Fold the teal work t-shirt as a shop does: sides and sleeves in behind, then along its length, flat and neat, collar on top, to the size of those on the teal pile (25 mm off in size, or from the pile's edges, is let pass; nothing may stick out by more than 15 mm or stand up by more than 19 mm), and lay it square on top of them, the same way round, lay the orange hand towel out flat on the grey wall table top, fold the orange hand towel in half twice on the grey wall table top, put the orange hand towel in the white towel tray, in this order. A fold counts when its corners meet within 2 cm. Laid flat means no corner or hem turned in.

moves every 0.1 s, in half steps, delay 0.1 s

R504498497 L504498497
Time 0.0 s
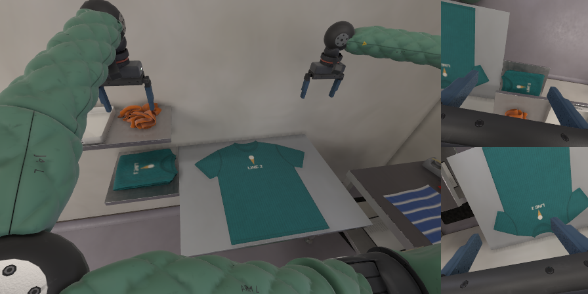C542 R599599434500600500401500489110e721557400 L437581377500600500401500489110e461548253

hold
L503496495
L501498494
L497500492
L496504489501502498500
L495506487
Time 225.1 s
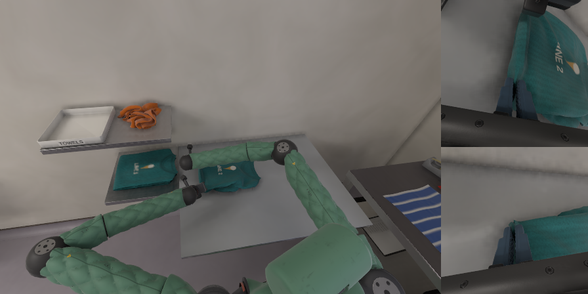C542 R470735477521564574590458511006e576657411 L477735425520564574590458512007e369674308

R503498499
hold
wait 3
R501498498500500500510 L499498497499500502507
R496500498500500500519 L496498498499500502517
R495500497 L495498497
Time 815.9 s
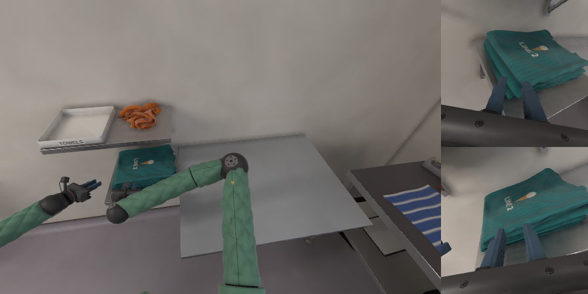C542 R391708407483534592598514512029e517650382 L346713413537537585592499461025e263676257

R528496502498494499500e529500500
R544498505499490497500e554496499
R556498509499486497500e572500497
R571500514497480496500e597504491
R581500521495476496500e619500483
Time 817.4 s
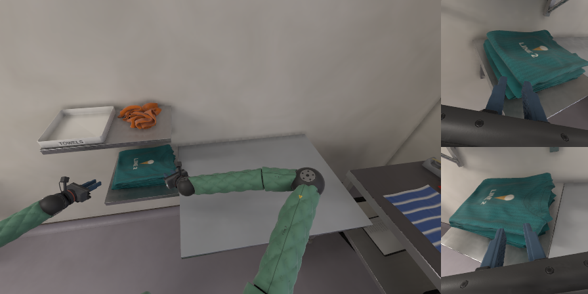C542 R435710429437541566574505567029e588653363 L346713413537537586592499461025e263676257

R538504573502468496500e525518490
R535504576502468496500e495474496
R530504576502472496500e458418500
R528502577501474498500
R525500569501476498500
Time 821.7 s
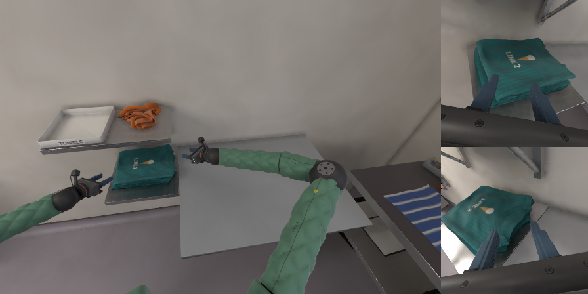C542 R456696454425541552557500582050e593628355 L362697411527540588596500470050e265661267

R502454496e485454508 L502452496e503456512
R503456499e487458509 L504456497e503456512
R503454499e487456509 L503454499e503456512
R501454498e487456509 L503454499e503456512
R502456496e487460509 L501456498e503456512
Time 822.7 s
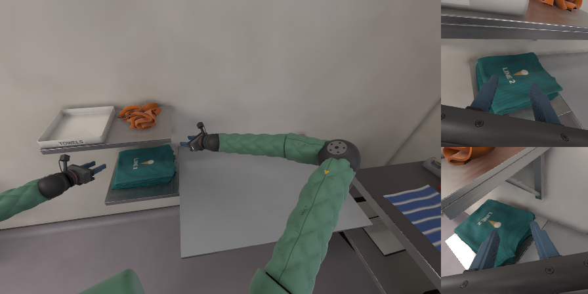C542 R455674454425541552557500582050e593606355 L362675411527540588596499470050e265640267

R502456496e487458509 L502454496e503456512
R502454496e487456509 L502452496e503456512
R504456497e487458509 L504456497e504454515
R504456497e486458511 L503458499e504456515
R503456499e484456510 L503454499e504454515
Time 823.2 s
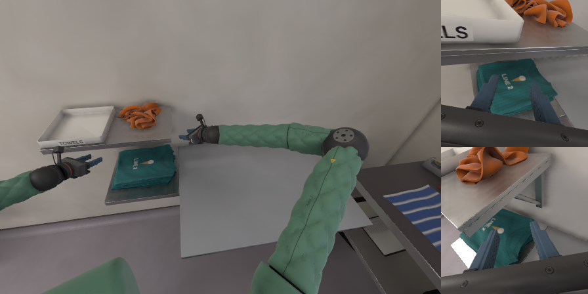C542 R456663454425541552557500582050e593595355 L362664411527540588596499470050e265629267

R501454498e484456510 L503452499e502454514
R502458496e486460511 L504456497e502458514
R504454497e487456509 L502454496e502456514
R504452497e487454509 L502452496e503452512
R504452497e484454510 L504450497e504452515
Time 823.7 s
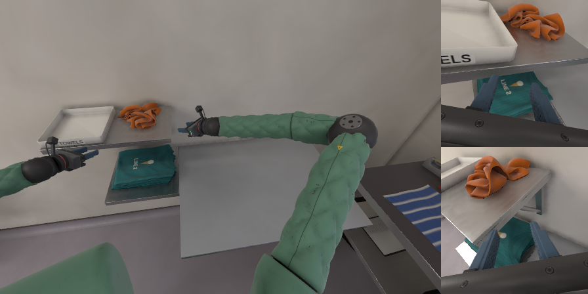C542 R456652454425541552557500582050e593584355 L362652411527540588596499470050e265617267

R502454496e484454510 L503452499e504452515
R501456498e484456510 L503454499e504454515
R501458498e484460510 L502456496e504458515
R504458497e484460510 L504458497e502460514
R504456497e484458510 L503456499e504458515
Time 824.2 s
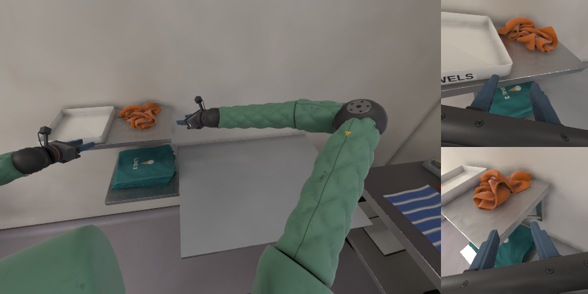C542 R455641454425541552557501582050e593573355 L362641411527540588596499470050e265606267

R504458497e486460511 L503456499e504456515
R504458497e486460511 L502456496e504456515
R504456497e484456510 L502456496e504456515
R502456496e483456512 L504456497e504456515
R502460496e485460513 L504458497e503456517
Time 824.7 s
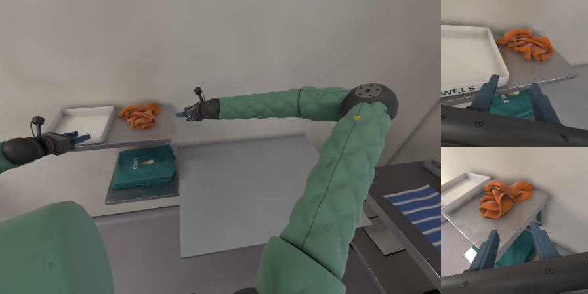C542 R456630454425541552557500582050e593562355 L362631411527540588596499470050e265596267

R502466496e487468514 L504464497e503456517
R504474497e487476514 L502472496e503466517
R504482497e485484513 L503480499e504478515
R503488499e484490510 L503488499
Re481496511
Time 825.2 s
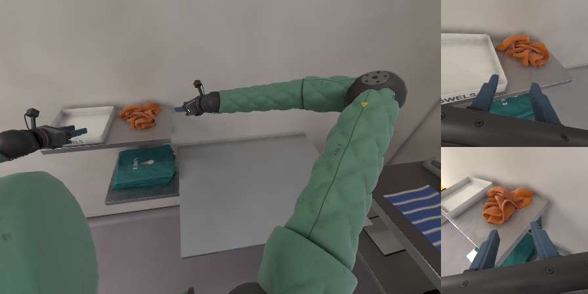C542 R456625454425541552557500582050e593557355 L362625411527540588596499470050e265589267

hold
hold
hold
R496500503498502499500
R488504512496506498500
R477508525493510497500
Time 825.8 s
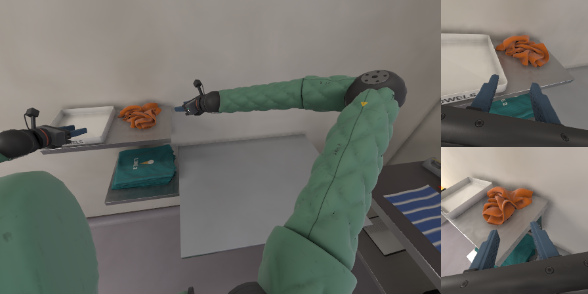C542 R455625455426542552558501581050e591557357 L362625411527540588596499470050e265589267

R469512532490512498503
R461514541488516497500e405466541
R455520548486518493500e385454543
R452516550486520493500e370450540
R451520552483520494500e355446535
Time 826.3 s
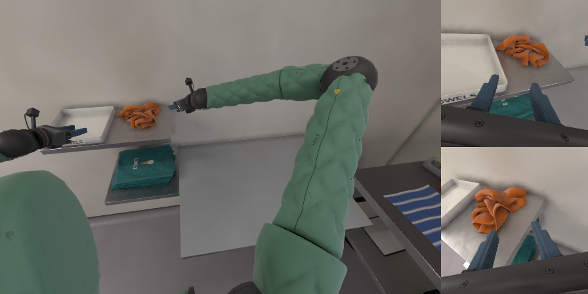C542 R444630467435550557568507573053e570548365 L362625411527540588596499470050e265589267

R455520549483520494500
R455520548486520493500e327440520
R462518538487518494500e332450514
R469512532489514495500e376484514
R475508530491514496503e426524525
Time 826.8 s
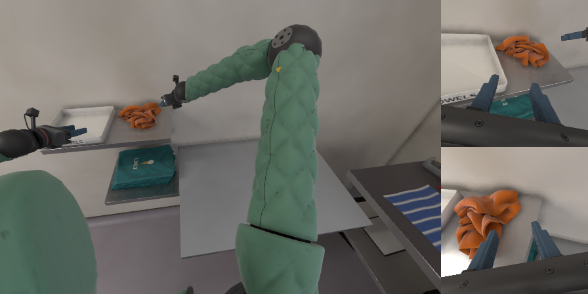C542 R432635480447561558580513559053e537535369 L362625411527540588596499470050e265589267

R471512528492512494500e462560538
R473514529491514496500e489590548
R478514527493512497500e488588543
R482508520495508497500e484572534
R489502508496504498500e484552524
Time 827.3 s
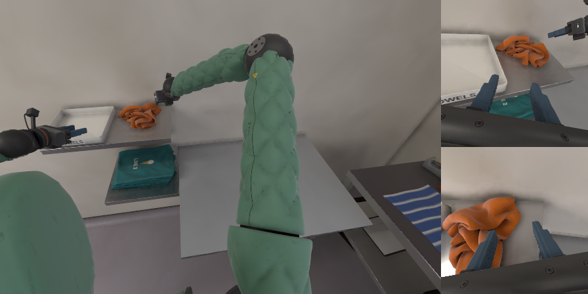C542 R425639488456568558586514549056e532547375 L362625411527540588596499470050e265589267

Re488536516
R501494494
hold
hold
R501500503500502500500e490538517
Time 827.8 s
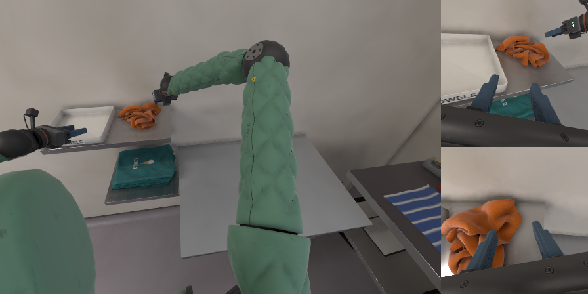C542 R423639489457569558587514548056e532548376 L362625411527540588596499470050e265589267

R497504507500504500497e488548521
R490506511498504499500e486560524
R486510516496506498500e483570527
R481512522496508498500e472578531
R477516525497510496494e461582530
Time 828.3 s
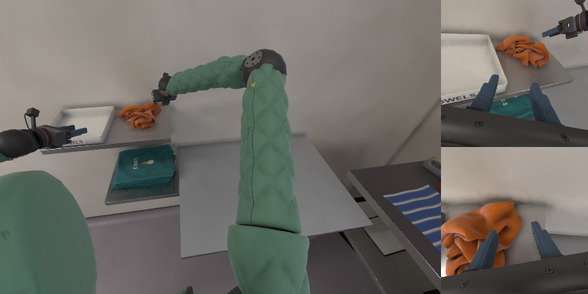C542 R421642493460571558588514544053e530557380 L362625411527540588596499470050e265589267

R477520529495512496500e446576525
R479522530495514496497
R480522528495514496500
R482526525495514496500
R487528518496510498500
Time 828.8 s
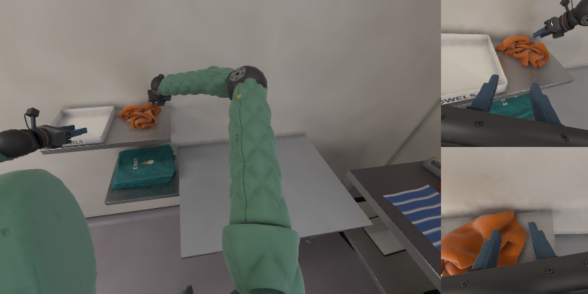C542 R415648501469575558593512534044e518568383 L362625411527540588596499470050e265589267

R491526514498504499500
R499522511
R500514504
R501508498
hold
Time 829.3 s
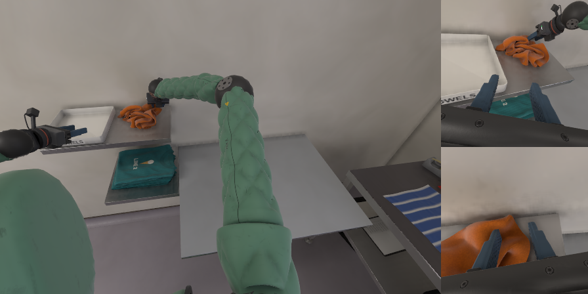C542 R412655505472576558595512530044e513574385 L362625411527540588596499470050e265589267

hold
hold
R503498499
R504502502
R504504500
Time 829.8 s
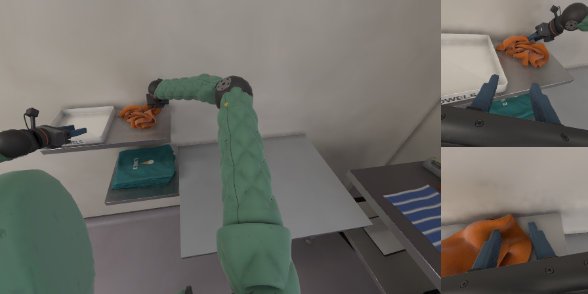C542 R412656505472576558594512531044e513575385 L362625411527540588596499470050e265589267

R505502498
R504498497
hold
R502496496
hold
hold
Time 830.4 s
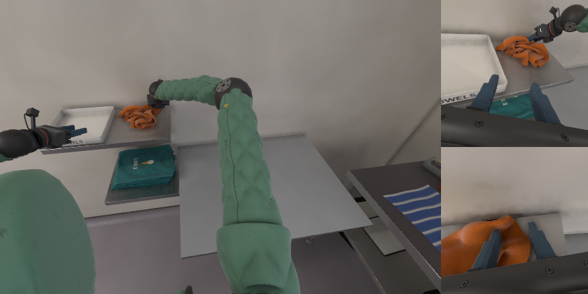C542 R412657506472576558595512531044e513575385 L362625411527540588596499470050e265589267

hold
R504496495
hold
R503494495
hold
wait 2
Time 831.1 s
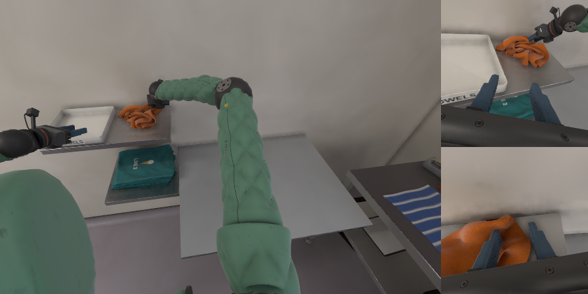C542 R412657505472576558595512531044e513575385 L362625411527540588596499470050e265589267

R502496496500500500495
R500496496499500502490
R498496495
R498496495500500504488
R498496495500500504500
R498496495499500506495
R496496494497500505500
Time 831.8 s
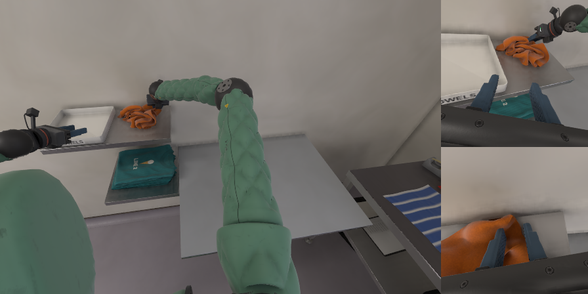C542 R411657505470576558594515531024e514576385 L362625411527540588596499470050e265589267

R498496495497500505495
R496496494499500506500
R496496494498500508494
R496496494497500512500
R498496495496500514496
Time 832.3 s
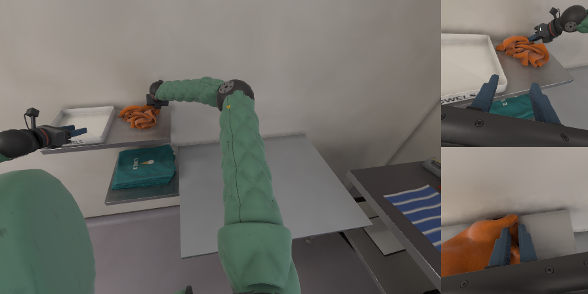C542 R409657504465575556593521530014e516578385 L362625411527540588596499470050e265589267

R498496495494500517500
R498494495494500517497 L504496497
R500496496497500512500
R500496496500500504504
hold
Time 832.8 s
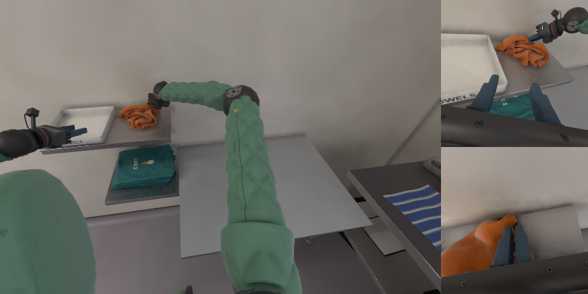C542 R409657504456573553590533529005e519582386 L362625411527540588596499470050e265589267

R502494496500500500495
hold
R504496497
hold
hold
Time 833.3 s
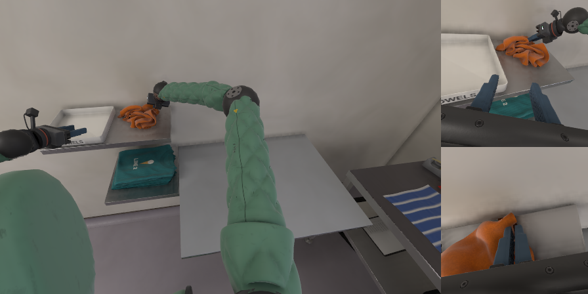C542 R408657504456573553590533529004e519582386 L362625411527540588596499470050e265589267

hold
hold
hold
R504488491504500500500
R504480486
R506468478504502500500
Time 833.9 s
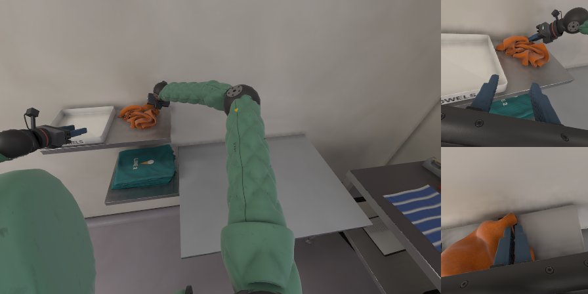C542 R409655503456572554590533529004e521579386 L362625411527540588596499470050e265589267

R508460473504502500500
R509444467507502499500
R511440463508502497500e494450488
R513434462511502496500e496442485
R517434464512502497500e510462489
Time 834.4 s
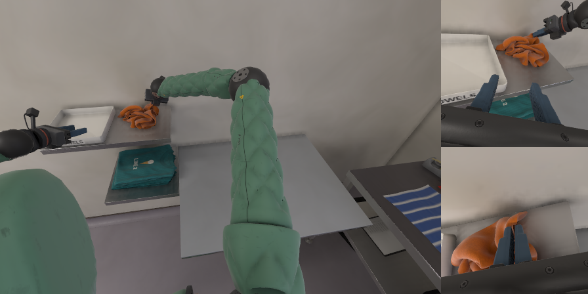C542 R411642495458568560591529530004e524561381 L362625411527540588596499470050e265589267

R521436466511504496500e523486493
R523438466508504497500
R523436466508502497500
R523436466510502498500
R520436463508502497500
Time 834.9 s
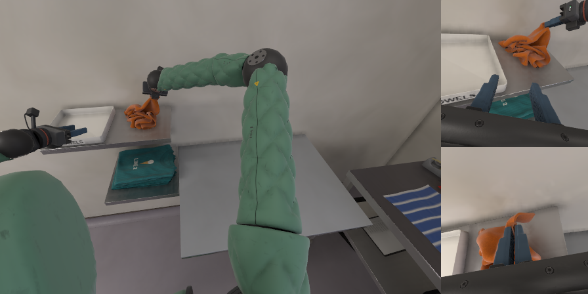C542 R416626487461564567592525530004e534550376 L362625411527540588596499470050e265589267

R520436463508502497500e507468486
R517444468e504472486
R516454475505500498500e502482492
R515466483e497492496
R510476487
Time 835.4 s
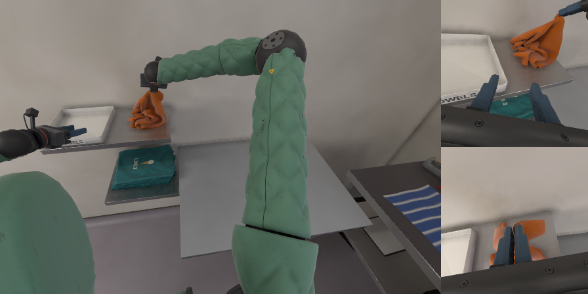C542 R419613480463561570593521530004e539540371 L362625411527540588596499470050e265589267

R506484492
hold
hold
hold
hold
hold
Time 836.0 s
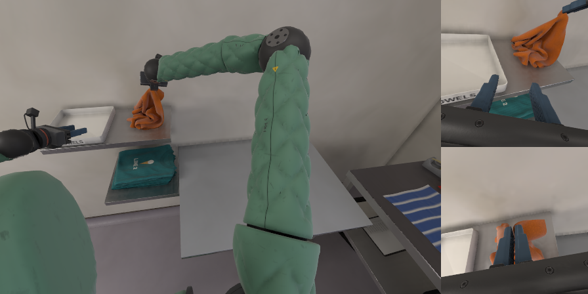C542 R420612480463561570593521530004e540539370 L362625411527540588596499470050e265589267

R507486494503500499500 L505494494503502499500
R510472494504500500500 L507490490504504500503
R511454490507500499500 L507484486505506498500
R516440485509498500500e499484493 L509480482508506497505
R522424482511498501500e510476485 L511476476511508496500
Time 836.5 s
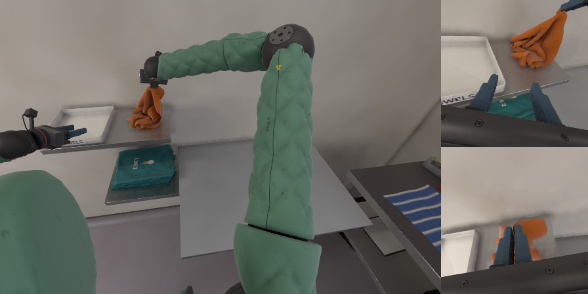C542 R421605479463558572593520531004e543535367 L363623409531537588595499467055e264590264

R526416477512498499500e516474481 L515472474512512494500
R529414472512498499500e518474480 L519468474512514494500
R532414471512498499500e522472477 L518466475513512495505
R534418470512498499500e525476476 L518466475513512495500
R533416467512496499500e526476473 L521468474513512495500
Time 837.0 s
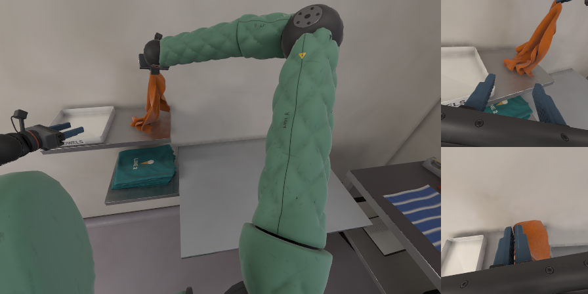C542 R427584472462551577592516535004e553525358 L366616403541526588591499458060e263593257

R535418463512494499500e531478472 L524466474514514493500
R537420460513492500500e534478470 L526464473512516493504
R540422457514492498500e540480468 L530462474512516493500
R540428453512490497500e540484468 L535460477512516493500
R541430451512490497500e542486467 L539462479512516493500
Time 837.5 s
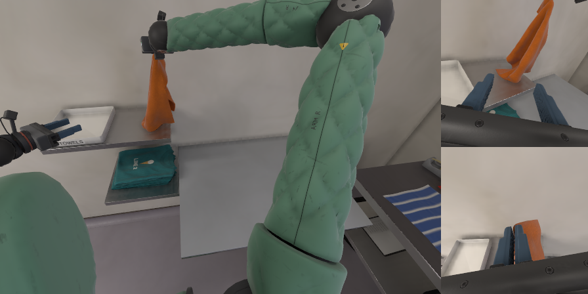C542 R436564462458542580590510542004e566518347 L373608397553513584584499446064e262596253

R544434450512490499500e545488466 L539462479511514492504
R545434446512490497500e547488462 L542462478511514492500
R546440444512492497500e545492461 L543462478512514493500
R542448449510492498500e538494467 L540466481511514492500
R535458459507494499500e530498474 L532470484508510493500
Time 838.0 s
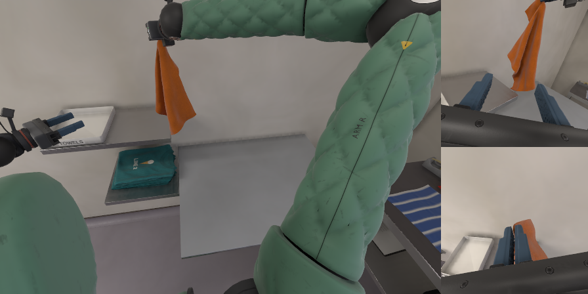C542 R447548449452534581587503550004e581515334 L383599392564501577577500436068e263600256

R525466470507494499500e518498484 L525476490506508496500
R518478475 L519482493505506498503
R510486487 L511488496
R507494494
hold
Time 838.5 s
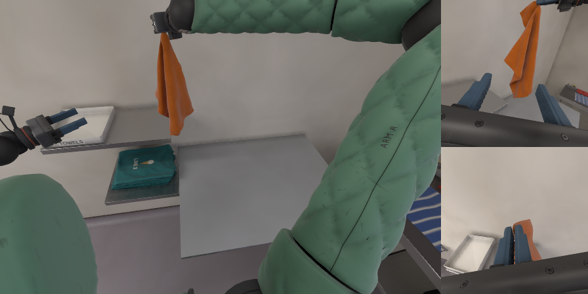C542 R452542443450531581585500553004e586514330 L387595390568496573573500432071e263602258

hold
hold
hold
hold
hold
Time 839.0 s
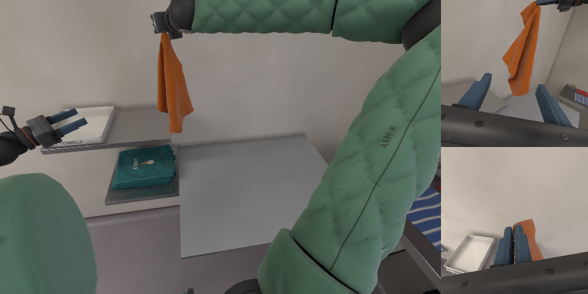C542 R452542443450531581585500553004e586514329 L387595390568496573573500432071e263602258

R504498497
hold
hold
hold
hold
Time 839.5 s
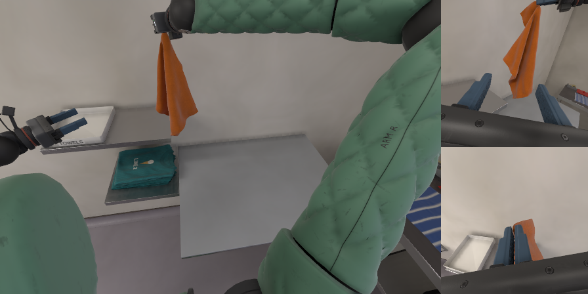C542 R452542443450531581585500553004e586514329 L387595390568496573573500432071e263602258

hold
hold
hold
hold
hold
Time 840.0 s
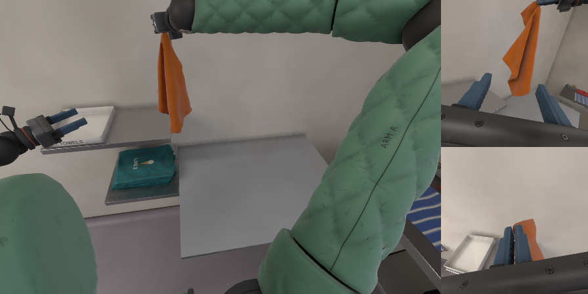C542 R452542443450531581585500553004e586514329 L387595390568496573573500432071e263602258

hold
hold
hold
hold
hold
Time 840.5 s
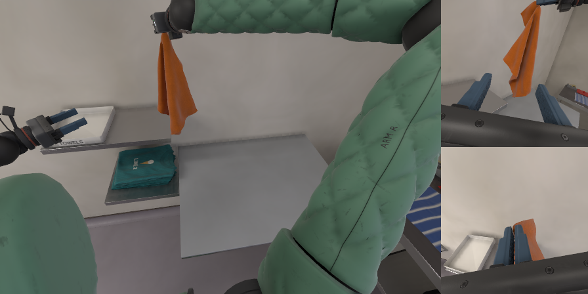C542 R452542443450531581585500553004e586514329 L387595390568496573573500432071e263602258

hold
hold
hold
hold
hold
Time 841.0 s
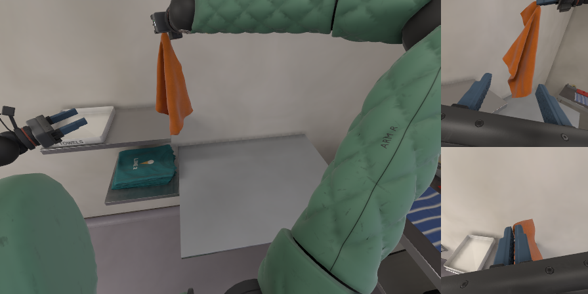C542 R452542443450531581585500553004e586514329 L387595390568496573573500432071e263602258

hold
hold
hold
hold
hold
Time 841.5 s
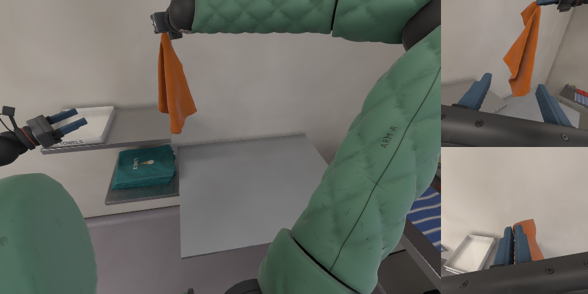C542 R452542443450531581585500553004e586514329 L387595390568496573573500432071e263602258

hold
hold
hold
hold
hold
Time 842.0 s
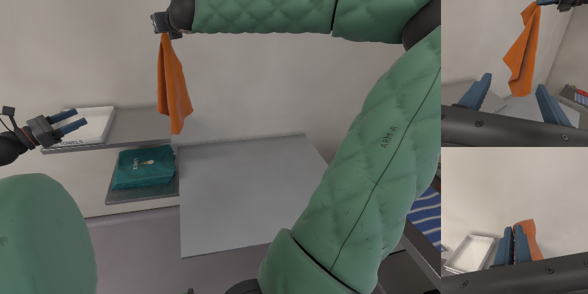C542 R452542443450531581585500553004e586514329 L387595390568496573573500432071e263602258

hold
hold
hold
hold
hold
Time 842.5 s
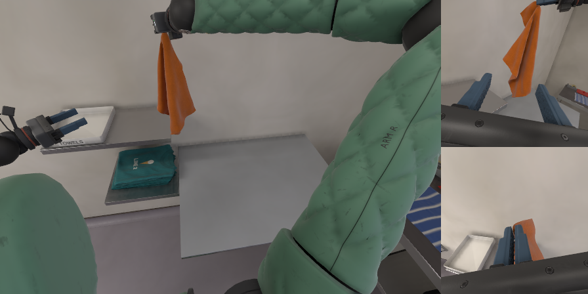C542 R452542443450531581585500553004e586514329 L387595390568496573573500432071e263602258

hold
hold
hold
hold
hold
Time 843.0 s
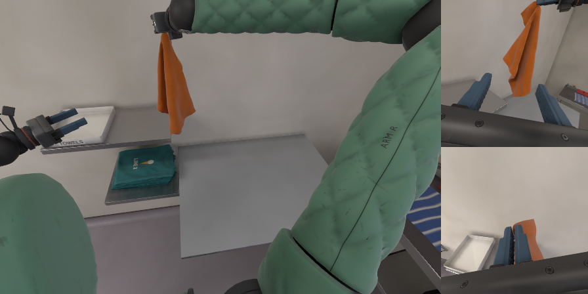C542 R452542443450531581585500553004e586514329 L387595390568496573573500432071e263602258

hold
hold
hold
hold
hold
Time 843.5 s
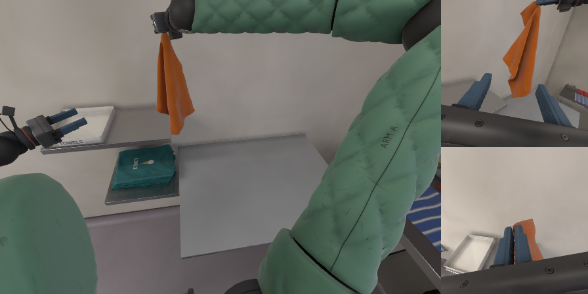C542 R452542443450531581585500553004e586514329 L387595390568496573573500432071e263602258

hold
hold
B500497500
B501490500
B501482501
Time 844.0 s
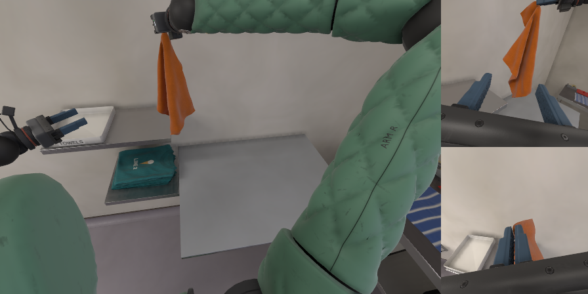C542 R452542443450532581585500553004e588514330 L388595390568495573573500432071e265602258

L512494499 B501476501
B502468500
B503461499
B503454500
B503450500
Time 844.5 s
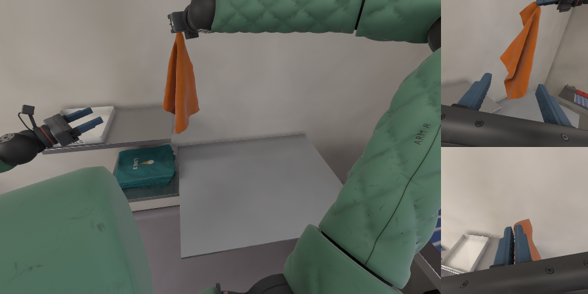C542 R469542446450531581585501553004e606514332 L404595393568496573573500432071e282602262

B504445500
B504440500
B504437500
B504434500
B504432500
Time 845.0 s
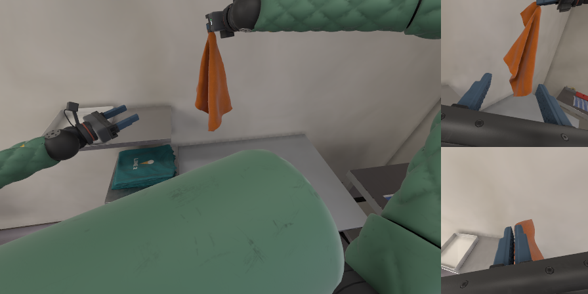C542 R498542451450532581585500553004e637514338 L433595398568495573573500432071e313602266

B504432500
B505431500
B505432500
B504435500
B504436500
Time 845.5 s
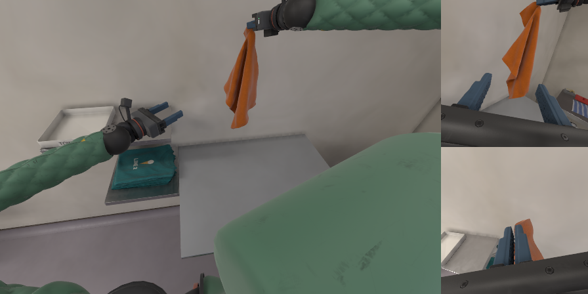C542 R534542457450531581585501553004e670514344 L469595404568496573573500432071e348602272

B504439500
B504445500
B503449500
B503455500
B502462500
